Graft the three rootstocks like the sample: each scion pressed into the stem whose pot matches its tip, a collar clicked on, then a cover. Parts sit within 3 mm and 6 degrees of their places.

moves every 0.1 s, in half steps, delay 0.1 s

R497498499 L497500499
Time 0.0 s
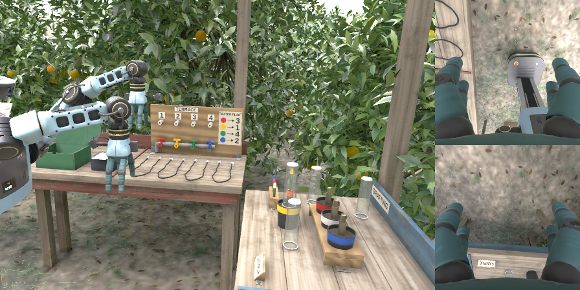C515 R430594495500600500499500600112t519434631i519566631m481566631r481434631e361556465 L420569595500600500501500400112t519566631i519434631m481434631r481566631e352546609

R497480499
R497450499
R496428501
R496420501
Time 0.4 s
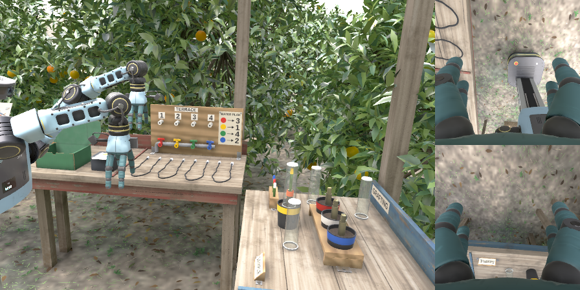C515 R430589495500600500499500600112t519434631i519566631m481566631r481434631e362556466 L420569595500600500501500400112t519566631i519434631m481434631r481566631e352547609

R496438501
R496464500
R496486500
hold
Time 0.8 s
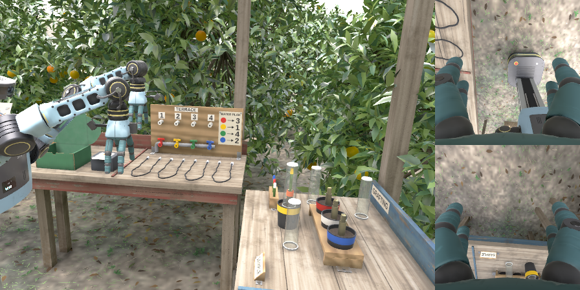C515 R430579495500600500499500600112t519434631i519566631m481566631r481434631e363556475 L420570595500600500501500400112t519566631i519434631m481434631r481566631e352547609

L496498500
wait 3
R496500500
R493500498
hold
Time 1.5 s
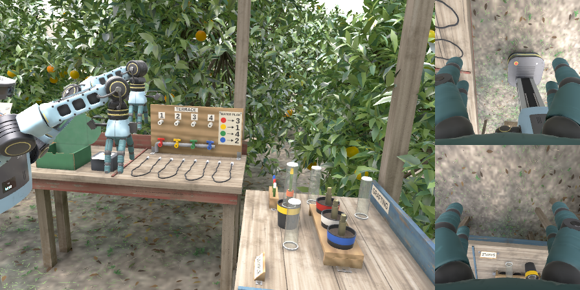C515 R430579495500600500499500600112t519434631i519566631m481566631r481434631e363556475 L420569595500600500501500400112t519566631i519434631m481434631r481566631e352546609

hold
hold
hold
R497496499 L498498501
R497490499e501492508 L497492499e504494499
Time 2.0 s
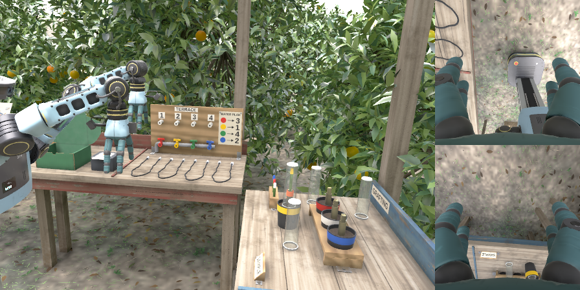C515 R430579495500600500499500600112t519434631i519566631m481566631r481434631e363556474 L420569595500600500501500400112t519566631i519434631m481434631r481566631e352547609

R496482500e500482506 L497482499e504484499
R496470501e501470502 L496470500e504472499
R496460500e503462501 L496458500e504462499
R497450499e504456505 L496448500e505454496
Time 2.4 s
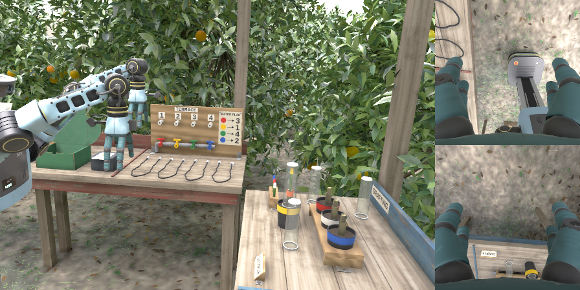C515 R430576495500600500499500600112t519434631i519566631m481566631r481434631e362553475 L420567595500600500501500400112t519566631i519434631m481434631r481566631e352544609

R497442499e504452511 L497440499e508452493
R496436500e507454519 L497436499e510452487
R496436500e507454519 L498438501e510454487
R496442500e505454513 L498442501e507452491
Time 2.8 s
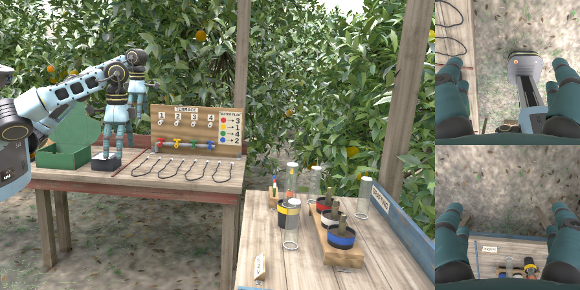C515 R430567495500600500499500600112t519434631i519566631m481566631r481434631e363544476 L420557595500600500501500400112t519566631i519434631m481434631r481566631e352536608

R496446500e503452507 L497446499e505452496
R496450500e503450501 L497450499e502450499
R496448500e503450501 L496448500e502450499
R497448499e503452503 L496446500e504450499
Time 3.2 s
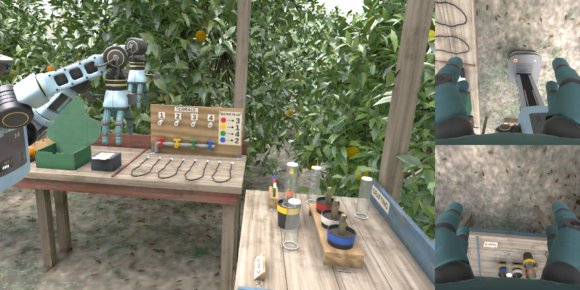C515 R430557495500600500499500600112t519434631i519566631m481566631r481434631e363536477 L420547595500600500501500400112t519566631i519434631m481434631r481566631e353527607

R497448499e503450503 L496446500e504450499
R496446500e504450505 L497446499e506450498
R496444500e504450505 L497446499e505450496
R496446500e503450503 L497446499e505450496
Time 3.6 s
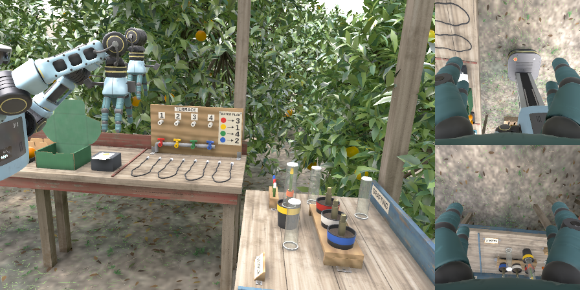C515 R430549495500600500499500600112t519434631i519566631m481566631r481434631e363526477 L420539595500600500501500400112t519566631i519434631m481434631r481566631e353518607

R496446500e504450505 L496446500e505450496
R496450500e503450501 L496448500e504450499
R496446500e502452506 L496446500e505450496
R496450500e503450501 L496448500e504450499
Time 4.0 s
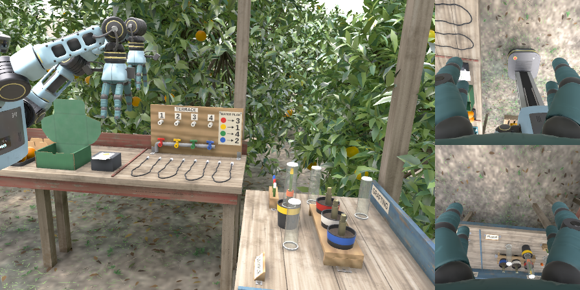C515 R430539495500600500499500600112t519434631i519566631m481566631r481434631e363517477 L420529595500600500501500400112t519566631i519434631m481434631r481566631e353508607

R496448500e503450503 L497448499e505450496
R495446498e504450505 L497446499e505450496
R495444498e504450505 L497444499e505450496
R496446500e504450505 L496444500e505450496
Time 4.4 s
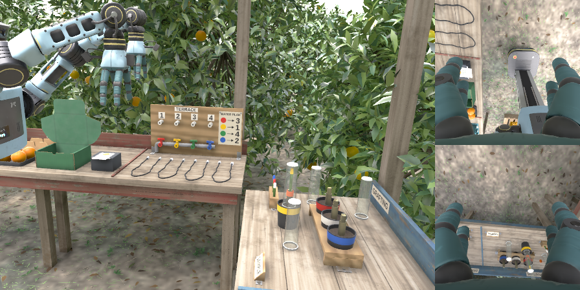C515 R430531495500600500499500600112t519434631i519566631m481566631r481434631e363508477 L420521595500600500501500400112t519566631i519434631m481434631r481566631e353499607

R496448500e504450505 L496446500e506450498
R496448500e503450503 L496448501e504450499
R496446500e503450503 L496448501e504450499
R496446500e503450503 L496446500e504450499
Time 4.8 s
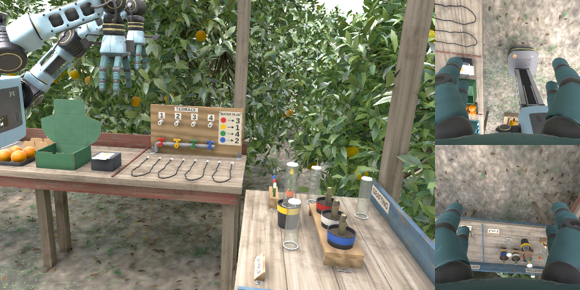C515 R430520495500600500499500600112t519434631i519566631m481566631r481434631e363499477 L420511595500600500501500400112t519566631i519434631m481434631r481566631e353490607

R496450500e502448499 L496450500e502448499
R495458498e500446489 L496456500e500448504
R495468498e500456489 L496466500e500456506
R496478500e500472496 L496478500e503474503
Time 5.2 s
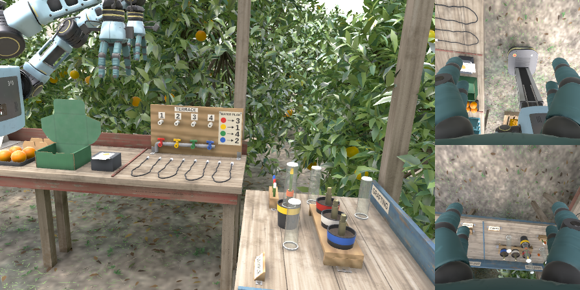C515 R430512495500600500499500600112t519434631i519566631m481566631r481434631e363489476 L420502595500600500501500400112t519566631i519434631m481434631r481566631e352480608

hold
hold
hold
hold
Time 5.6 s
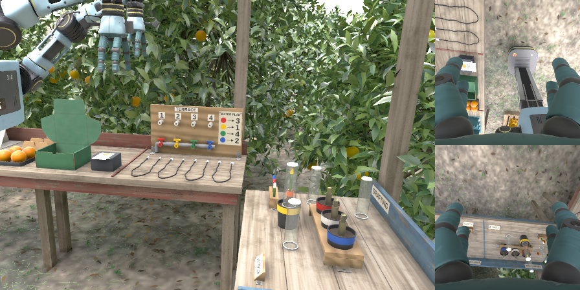C515 R430509495500600500499500600112t519434631i519566631m481566631r481434631e362485475 L420500595500600500501500400112t519566631i519434631m481434631r481566631e352476609

hold
hold
B503500498
B507501496
B511502493
